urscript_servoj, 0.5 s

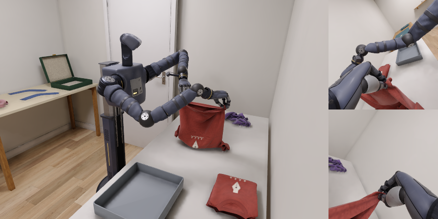R joints 65 10 -41 76 52 -53 -3, 705 54 319, 36 38 -85, 59 61 52, 0, tips 15 38 125, 22 52 126, 3 50 127, -13 47 122, -28 49 109. L joints 130 54 -123 132 83 -20 28, 433 53 317, 18 -31 -93, -47 81 -36, 0, tips 13 -43 125, 20 -55 127, 4 -54 126, -13 -47 122, -28 -49 109. Torso joints 706. Base. Camera 939 -1148 742, -43 82 -36, 88 47 2
servoj([1.1330, 0.1666, -0.7103, 1.3206, 0.9140, -0.9213, -0.0559]) # right
rq_move(255) # right
set_thumb([0.015, 0.038, 0.125]) # right
set_index([0.022, 0.052, 0.126]) # right
set_middle([0.003, 0.050, 0.127]) # right
set_ring([-0.013, 0.047, 0.122]) # right
set_little([-0.028, 0.049, 0.109]) # right
servoj([2.2660, 0.9414, -2.1551, 2.3042, 1.4502, -0.3411, 0.4857]) # left
rq_move(255) # left
set_thumb([0.013, -0.043, 0.125]) # left
set_index([0.020, -0.055, 0.127]) # left
set_middle([0.004, -0.054, 0.126]) # left
set_ring([-0.013, -0.047, 0.122]) # left
set_little([-0.028, -0.049, 0.109]) # left
set_torso([0.706])
set_base([0.000, 0.000, 0.0000])

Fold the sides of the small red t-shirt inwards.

servoj([1.2258, 0.0611, -0.6900, 1.2670, 0.8455, -0.8773, 0.0091]) # right
set_thumb([0.019, 0.071, 0.109]) # right
set_index([0.019, 0.030, 0.116]) # right
set_middle([0.005, 0.039, 0.120]) # right
servoj([2.2221, 1.1668, -1.9160, 2.2108, 2.0986, -0.5432, -0.1854]) # left
rq_move(254) # left
set_thumb([0.019, -0.080, 0.108]) # left
set_index([0.020, -0.033, 0.118]) # left
set_middle([0.005, -0.042, 0.121]) # left
set_little([-0.028, -0.050, 0.109]) # left
set_base([0.000, 0.000, -0.0001])
